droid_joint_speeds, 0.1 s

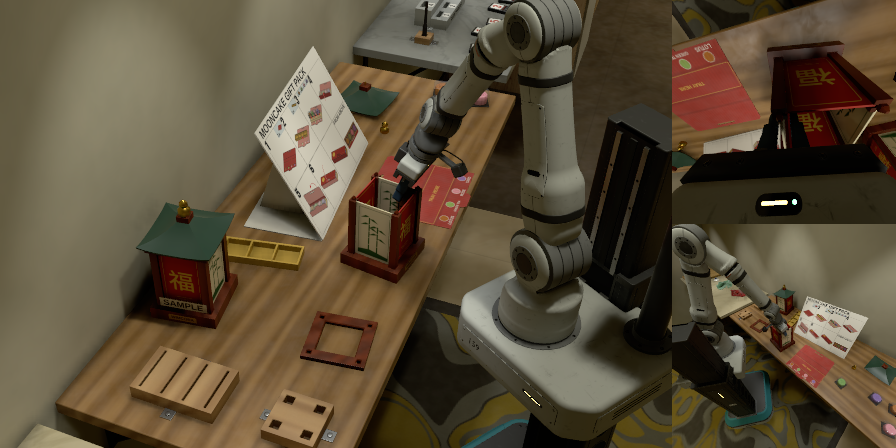R joints 94 11 136 32 19 -60, 70 -411 152, 15 -29 -94, 90 45 1, 16. Torso joints 513. Base. Camera 1015 732 1242, -44 -65 -62, -83 56 1

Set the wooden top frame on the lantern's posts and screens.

[0.04, -0.33, -0.04, -0.46, 0.33, 0.46, 0.85, -0.001, 0.000, 0.000, 0.00]
